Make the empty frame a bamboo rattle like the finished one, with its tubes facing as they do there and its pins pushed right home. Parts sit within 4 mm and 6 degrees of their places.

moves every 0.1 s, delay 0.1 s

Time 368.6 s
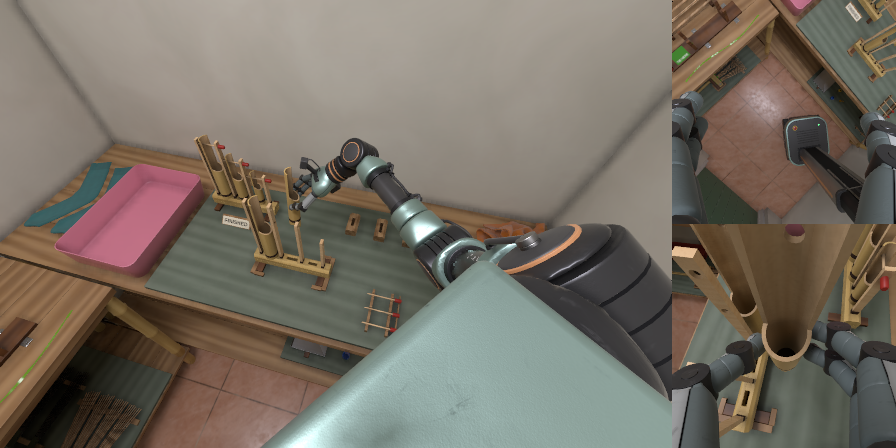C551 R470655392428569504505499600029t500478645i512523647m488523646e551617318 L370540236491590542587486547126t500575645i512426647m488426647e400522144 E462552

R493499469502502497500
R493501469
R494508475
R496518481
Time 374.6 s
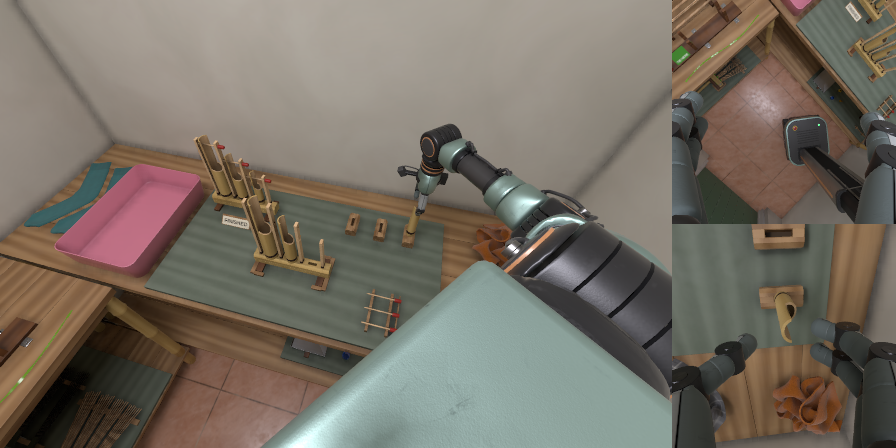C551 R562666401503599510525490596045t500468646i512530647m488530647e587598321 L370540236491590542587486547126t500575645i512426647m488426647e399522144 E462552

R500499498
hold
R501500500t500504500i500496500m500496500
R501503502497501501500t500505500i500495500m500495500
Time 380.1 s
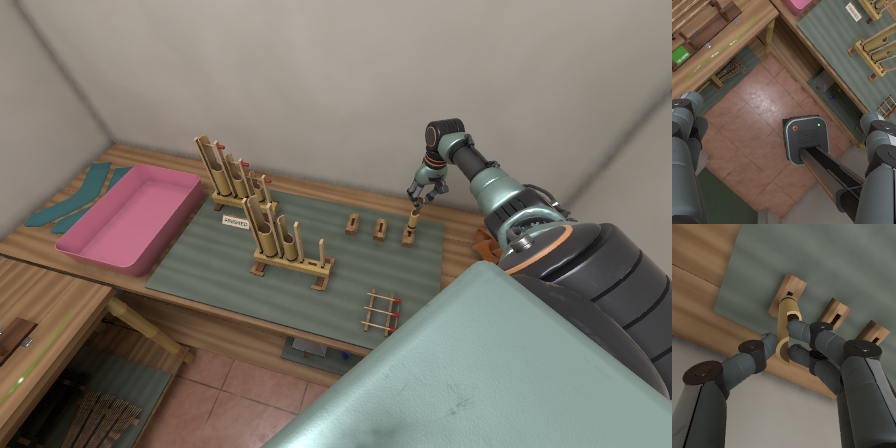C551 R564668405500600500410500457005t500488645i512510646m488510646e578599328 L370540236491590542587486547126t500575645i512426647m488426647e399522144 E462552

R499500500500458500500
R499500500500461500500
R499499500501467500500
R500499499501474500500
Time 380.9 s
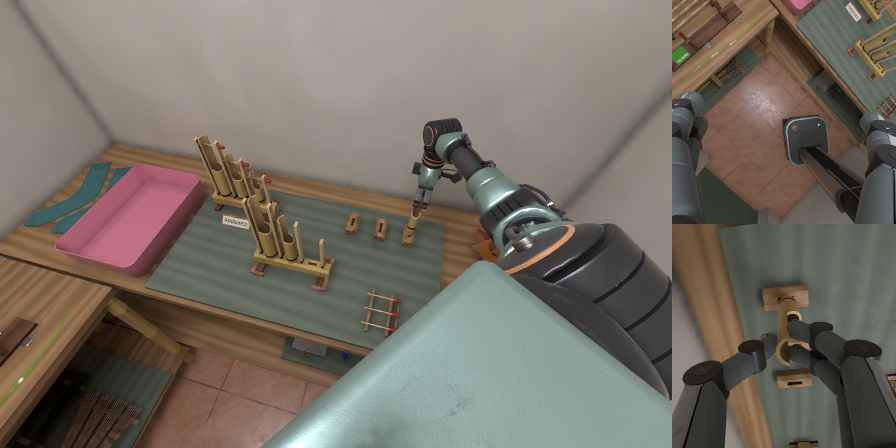C551 R563668406500600500472500404005t500488645i512510646m488510646e577599328 L370540236491590542587486547126t500575645i512426647m488426647e399522144 E462552

hold
hold
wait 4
R501500499500499500500
R501500500500498500500
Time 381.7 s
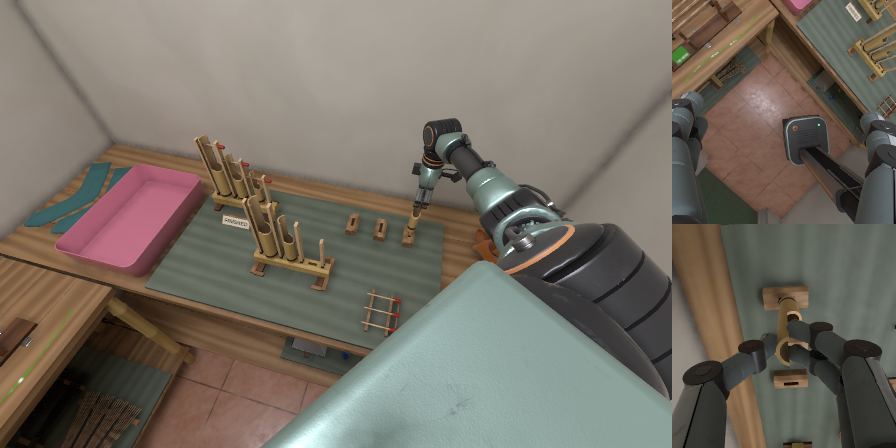C551 R563668406500600500473500404005t500488645i512510646m488510646e576599328 L370540236491590542587486547126t500575645i512426647m488426647e399522144 E462552

R501500500500497500500
R501500500500497500500
R501503500
R501505500
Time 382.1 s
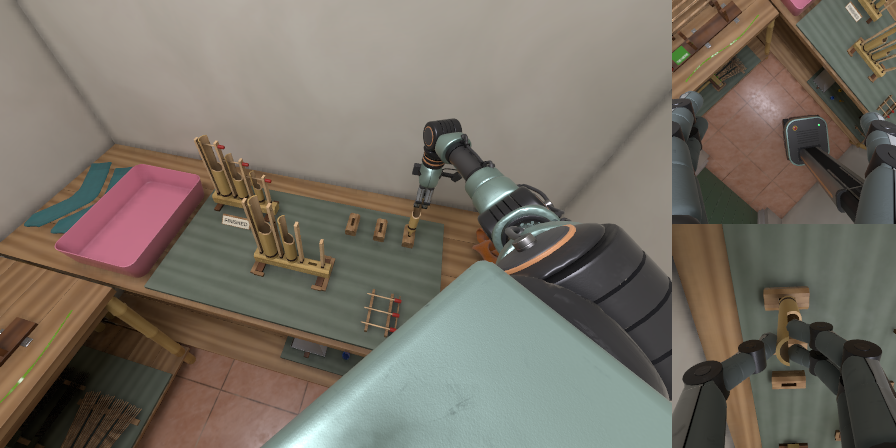C551 R564669406500600500477500403005t500488645i512510646m488510646e575599329 L370540236491590542587486547126t500575645i512426647m488426647e399522144 E462552

R500508499
R500509499
R501511499
R501511500499500501500
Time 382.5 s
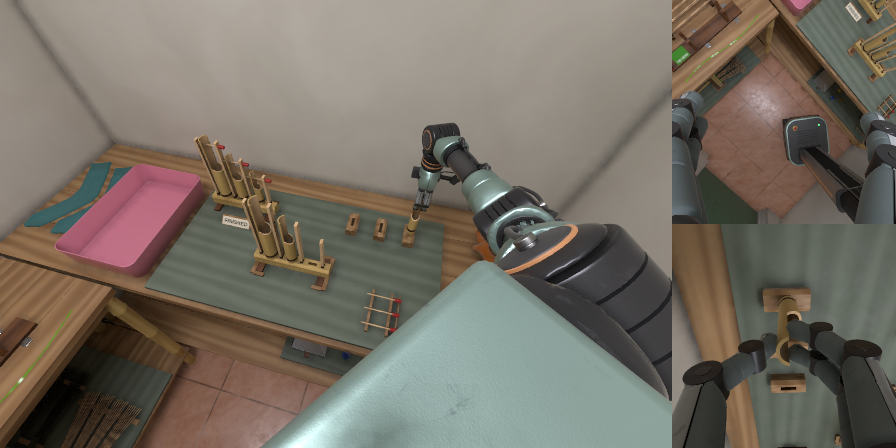C551 R564673406500600499477499403005t500488645i512510646m488510646e573600329 L370540236491590542587486547126t500575645i512426647m488426647e399522144 E462552

R500507499
R500502499500500500500
hold
hold
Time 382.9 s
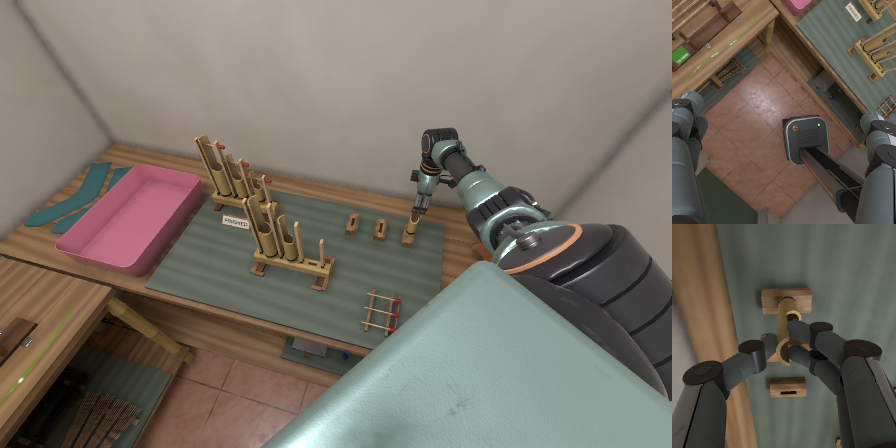C551 R564675406500600499477499403005t500488645i512510646m488510646e571601330 L370540236491590542587486547126t500575645i512426647m488426647e399522144 E462552

R501499499t500508496i500493497m500495498
Rt500503499i500498499m500498499
Rt500499500i500501500m500501500
R501498499t500498500i500502500m500502500
R501492498502500500500t500497500i500503500m500503500
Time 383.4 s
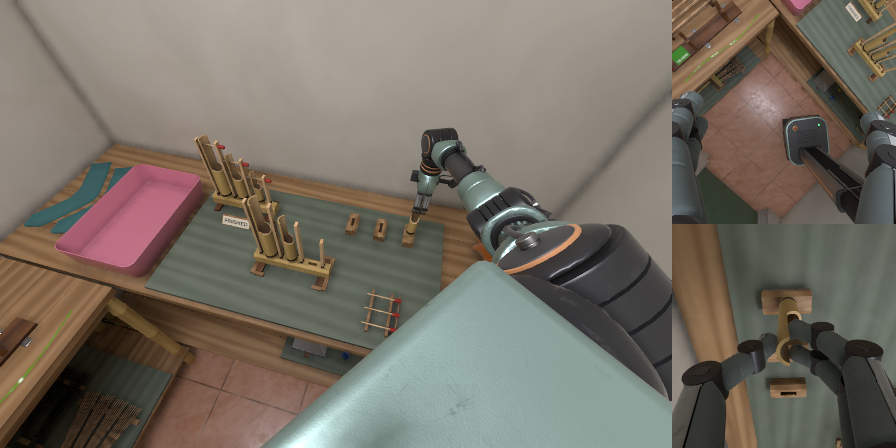C551 R564675406500600499477499403009t500486645i512512646m488512646e572601329 L370540236491590542587486547126t500575645i512426647m488426647e399522144 E462552

R500486498504501499500t500496500i500504500m500504500
R500482497506505498500t500488500i500513500m500512500
R499482495508511497500t500486500i500515500m500515500
R497488495509520497500
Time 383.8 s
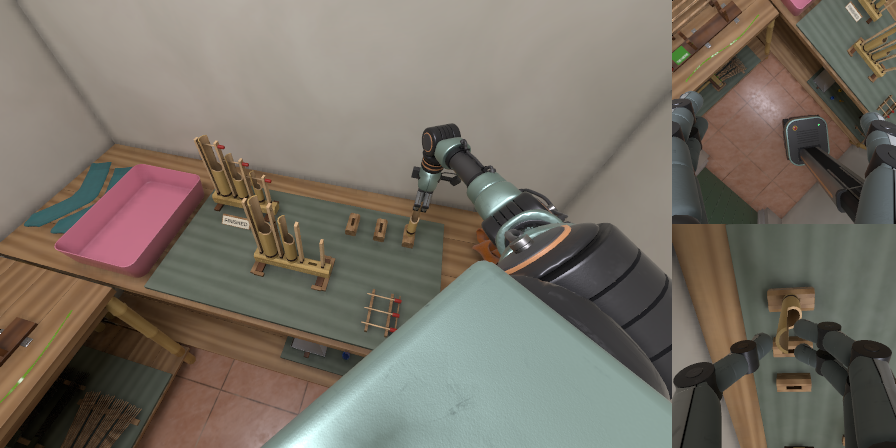C551 R564669406503600507469508405028t500476645i512522646m488521646e580600325 L370540236491590542587486547126t500575645i512426647m488426647e399522144 E462552

R496495496509528497500i500507500
R496498497511536497500
R495498497513542497500
R495499495515544500500
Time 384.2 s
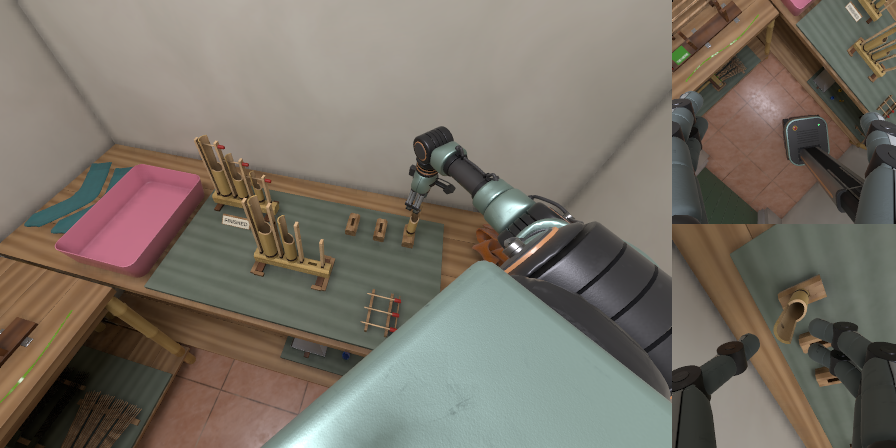C551 R562668405514597519430523433041t500471645i512528647m488528646e583602320 L370540236491590542587486547126t500575645i512426647m488426647e399522144 E462552

R494499493518545502500
R495499493520544504500
R495499493522544507500
R495500492522543510500
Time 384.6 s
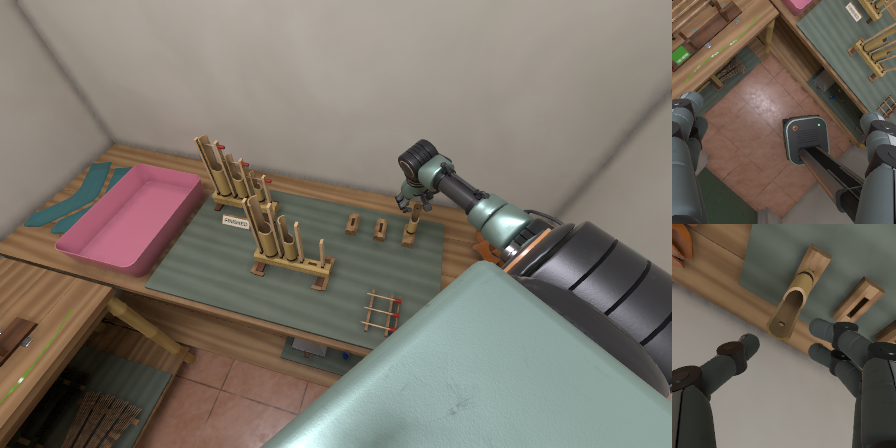C551 R560667403525591533404528496041t500470645i512529647m488529646e585606315 L370540236491590542587486547126t500575645i512426647m488426647e399522144 E462552

R494501491523542513500
R494503491524541516500
R495503491525540519500
R495504490525540521500
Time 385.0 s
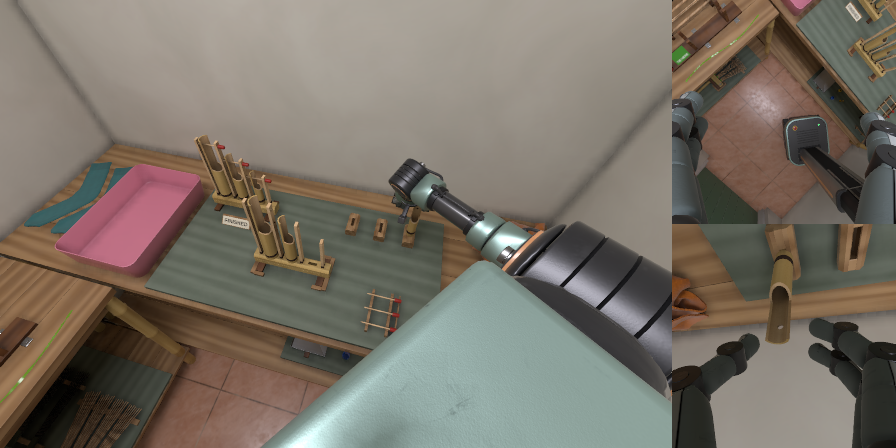C551 R557668400530583546417498556041t500470645i512529647m488529646e586610308 L370540236491590542587486547126t500575645i512426647m488426647e399522144 E462552

R497505490524539525500
R499506491522536528500
R500507491522536530500
R500508492521535531500
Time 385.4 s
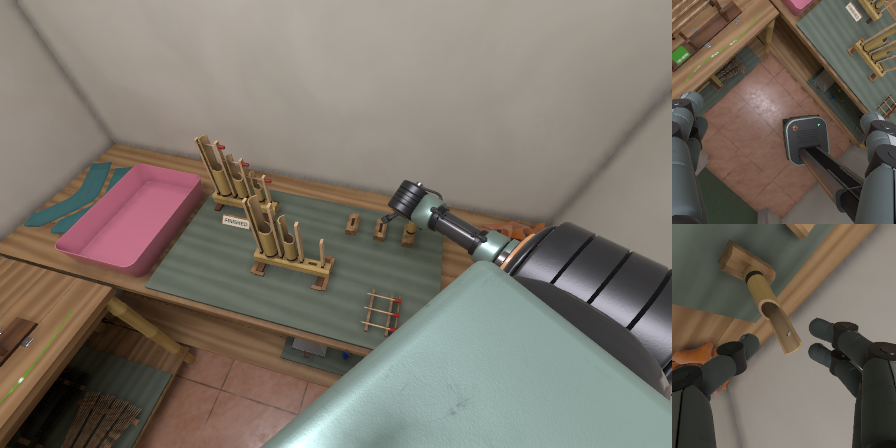C551 R556671396527577558467451581041t500470645i512529647m488529646e589611302 L370540236491590542587486547126t500575645i512426647m488426647e399522144 E462552

R502510492520534533500
R504510494518533535500
R506510495516532537500
R507510495514532538500
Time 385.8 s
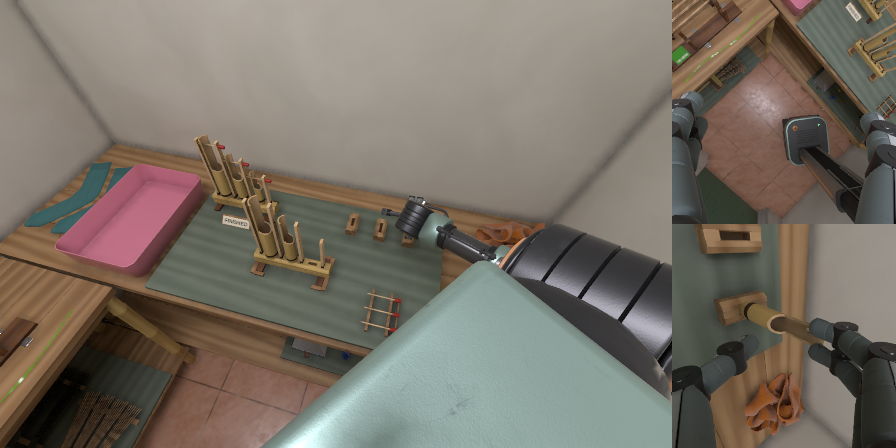C551 R557675394519572566534432565041t500470645i512529647m488529646e594610297 L370540237491590542587486547126t500575645i512426647m488426647e399522144 E462552

R508511495513531538500
R509512496511531540500
R510511497509528539500
R510510498506525535500
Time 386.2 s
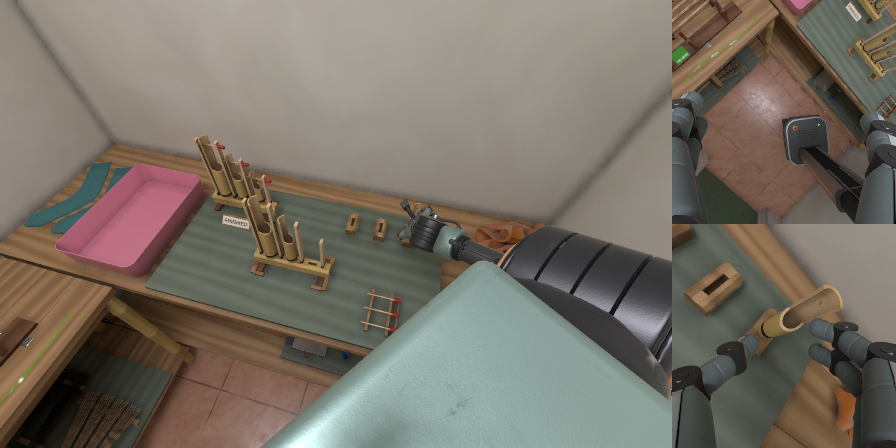C551 R560680393509570571587459529041t500470645i512529647m488529646e599606294 L370540237491590542587486547126t500575645i512426647m488426647e399522144 E462552

R508508498505521530500
R507506499504517524500
R505505499503513519500
R504503499502508512500
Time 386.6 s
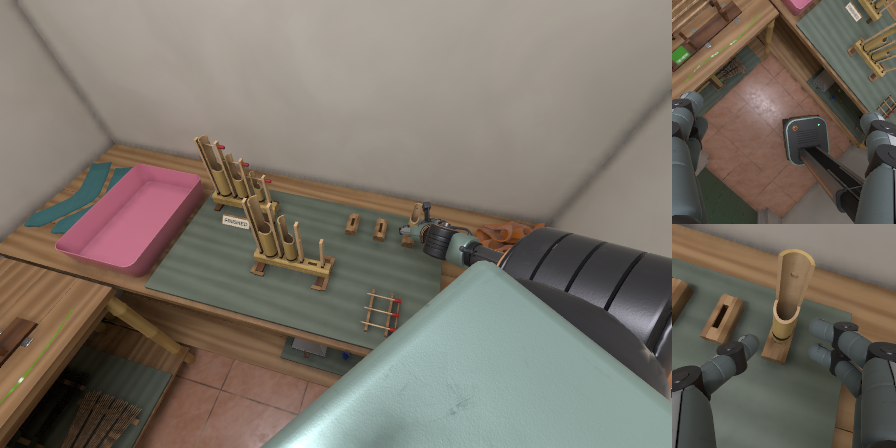C551 R562683393502568574600493503041t500470645i512529647m488529646e601605293 L370540237491590542587486547126t500575645i512426647m488426647e399522144 E462552

R502502499502505507500
R501500499501502503500
hold
hold
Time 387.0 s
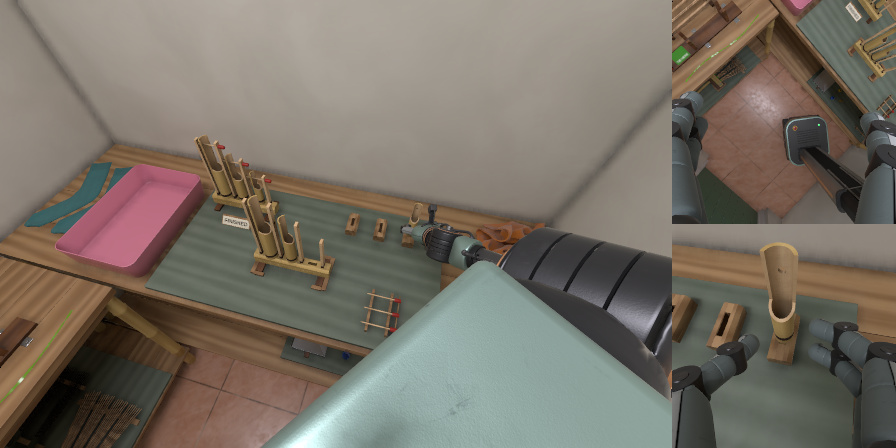C551 R563684393501567574600500499041t500470645i512529647m488529646e601605293 L370540237491590542587486547126t500575645i512426647m488426647e399522144 E462552

hold
R500502503
R500506507t500503500i500497500m500498500
R500510511t500502500i500498500
R500513515t500503500i500497500m500498500
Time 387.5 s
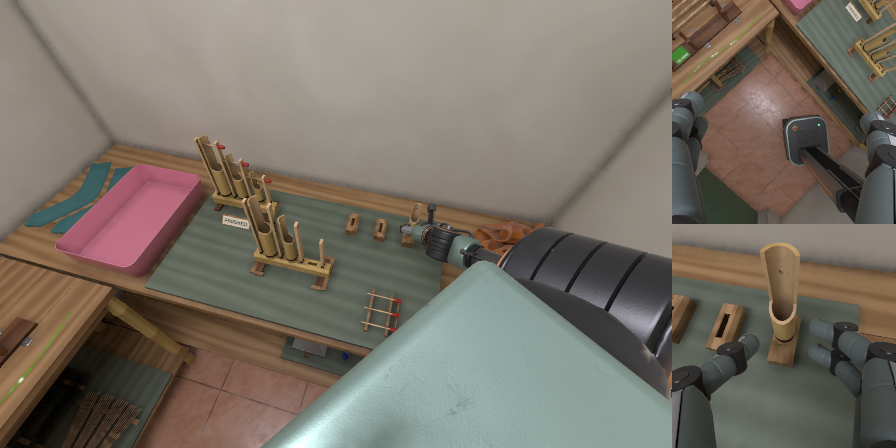C551 R563686395501567574600500499039t500472645i512528646m488528646e598608293 L370540237491590542587486547126t500575645i512426647m488426647e399522144 E462552

R500515518500499500500t500500501i500499500
R500515517
R500512513t500499500
R500507508
